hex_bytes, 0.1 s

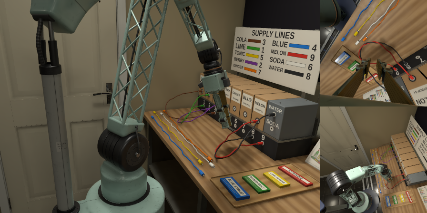R 326 449 1129, 30 94 -19, 55 -1 83, 25. Base. Camera 638, 1 32 95, 100 -2 0

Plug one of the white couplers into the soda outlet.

84277786685380B8D4DBA800800800
